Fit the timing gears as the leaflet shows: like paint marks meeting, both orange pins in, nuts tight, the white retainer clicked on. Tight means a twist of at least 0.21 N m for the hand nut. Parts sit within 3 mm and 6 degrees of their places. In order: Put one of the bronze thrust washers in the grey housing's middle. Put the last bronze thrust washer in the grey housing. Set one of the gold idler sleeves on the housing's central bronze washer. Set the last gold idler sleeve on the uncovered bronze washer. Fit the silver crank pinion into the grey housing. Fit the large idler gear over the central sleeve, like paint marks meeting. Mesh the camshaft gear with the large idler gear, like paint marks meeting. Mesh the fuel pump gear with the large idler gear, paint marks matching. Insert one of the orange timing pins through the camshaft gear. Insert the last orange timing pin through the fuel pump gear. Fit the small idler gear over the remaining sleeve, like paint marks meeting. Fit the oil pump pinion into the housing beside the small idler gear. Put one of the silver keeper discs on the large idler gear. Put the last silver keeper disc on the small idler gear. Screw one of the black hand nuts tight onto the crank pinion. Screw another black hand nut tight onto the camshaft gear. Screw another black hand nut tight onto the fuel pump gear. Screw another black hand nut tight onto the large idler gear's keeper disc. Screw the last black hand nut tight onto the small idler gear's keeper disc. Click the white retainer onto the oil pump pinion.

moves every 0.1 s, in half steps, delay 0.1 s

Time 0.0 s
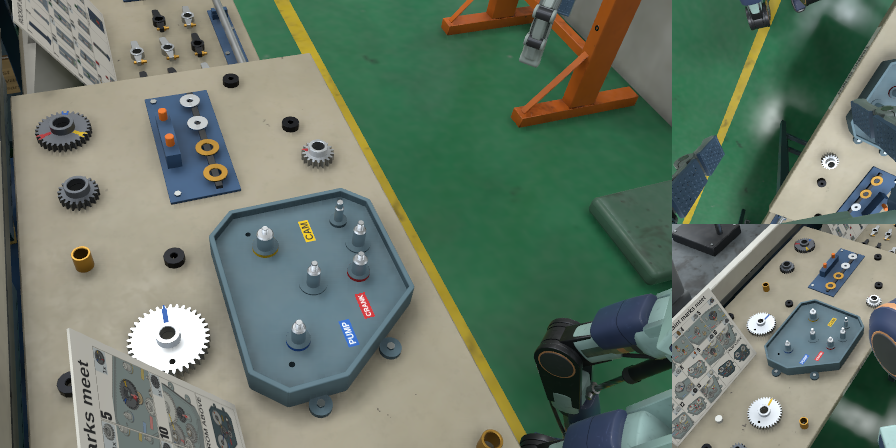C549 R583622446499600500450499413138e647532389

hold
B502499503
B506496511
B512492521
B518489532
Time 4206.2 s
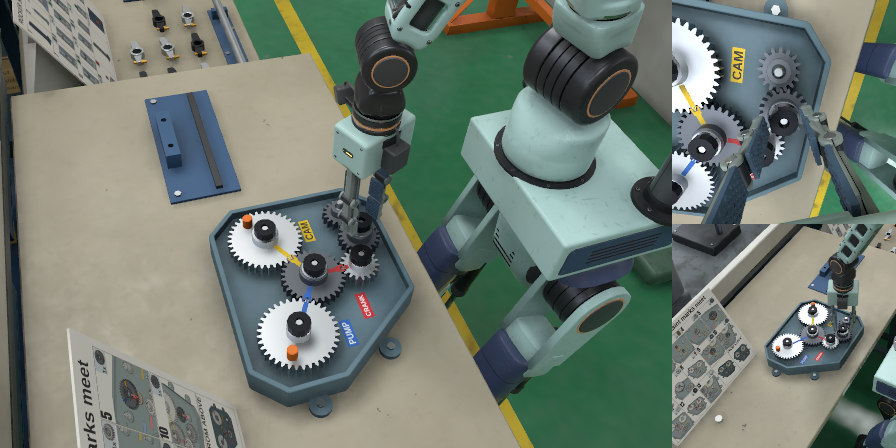C549 R524679410500600500572500570040e570535416

hold
hold
hold
R500500500500500500478
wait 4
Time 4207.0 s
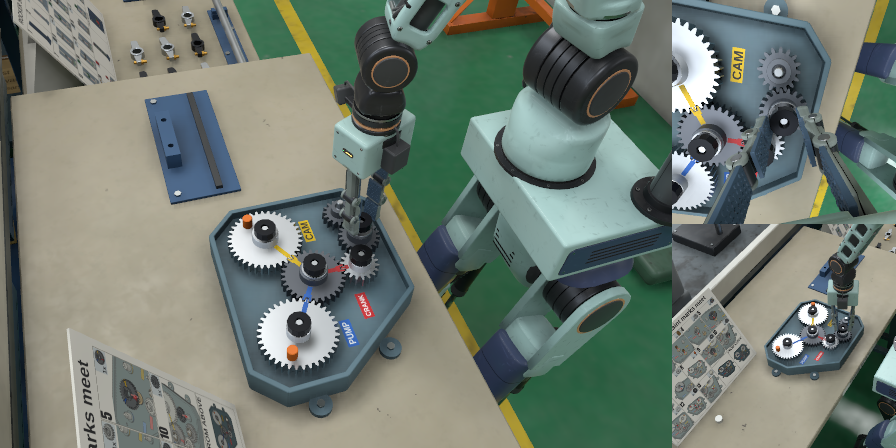C549 R524679410500600500572500570032e570535416

hold
hold
hold
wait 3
R500500500500500500515
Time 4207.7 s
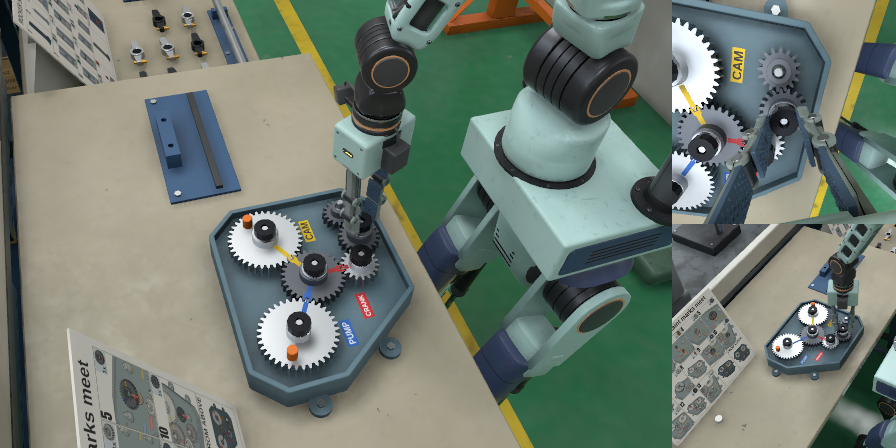C549 R524679410500600500572500570031e570535416

R500500500500500500509
hold
hold
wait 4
R500500500500500500478
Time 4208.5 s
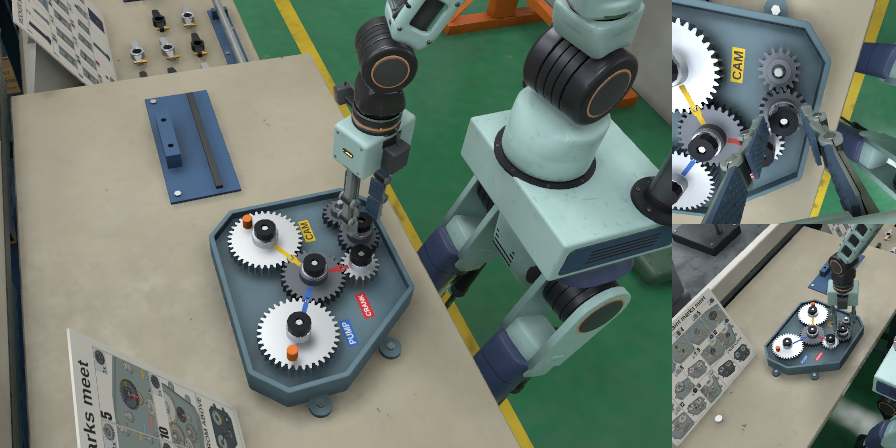C549 R524679410500600500572500570040e570535416

hold
hold
hold
hold
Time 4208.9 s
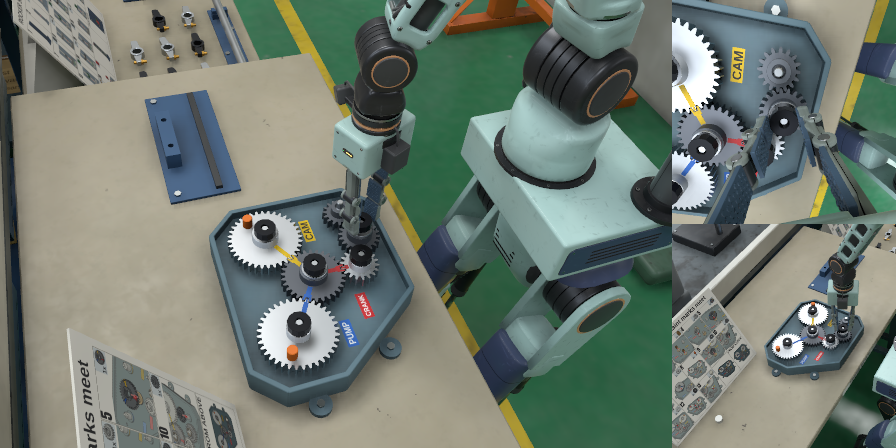C549 R524679410500600500572500570032e570535416

hold
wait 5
R500500500500500500515
R500500500500500500509
hold
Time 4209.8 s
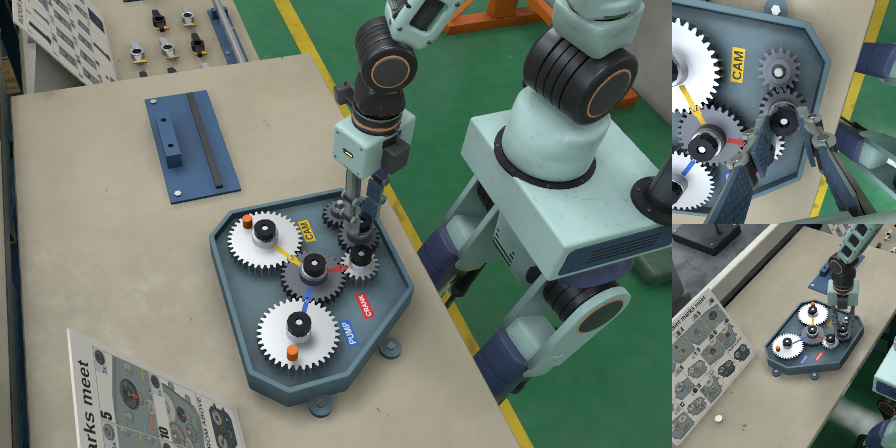C549 R524679410500600500572500570032e570535416

hold
hold
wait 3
R500500500500500500478
hold
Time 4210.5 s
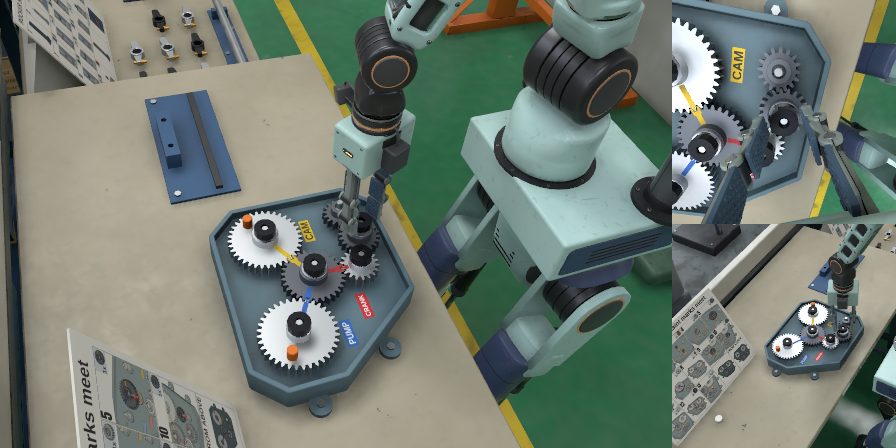C549 R524679410500600500572500570040e570535416

hold
hold
hold
hold
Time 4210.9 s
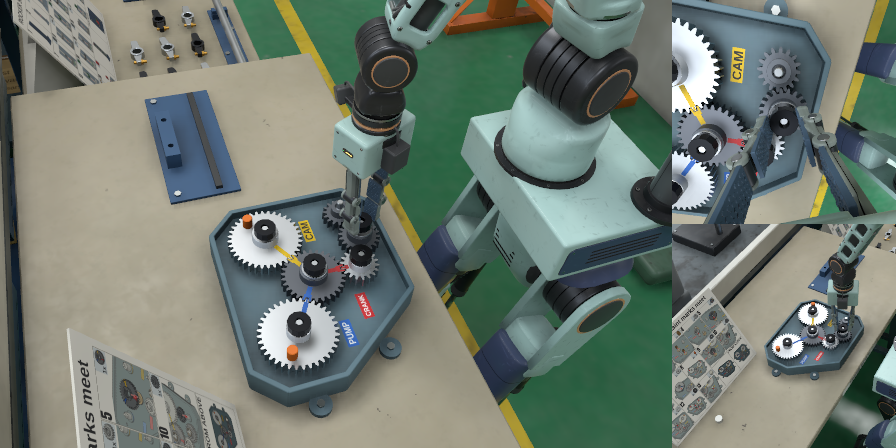C549 R524679410500600500572500570031e570535416

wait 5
R500500500500500500514
R500500500500500500509
hold
hold
hold
hold
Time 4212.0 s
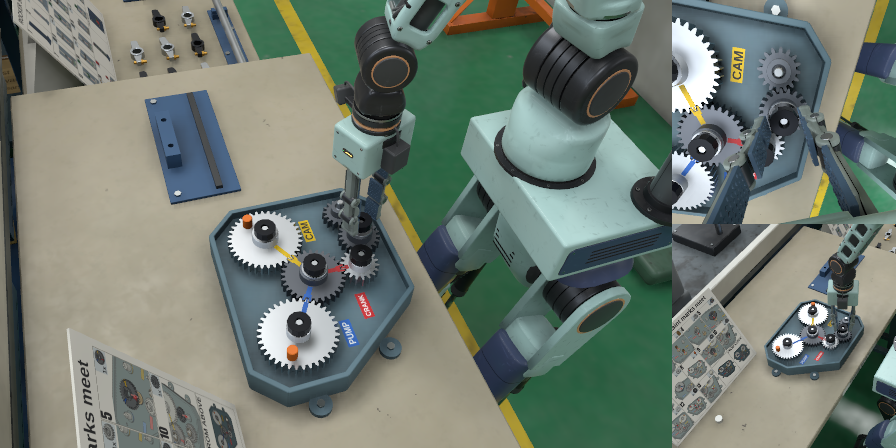C549 R524679410500600500572500570040e570535416

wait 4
R500500500500500500478
hold
hold
hold
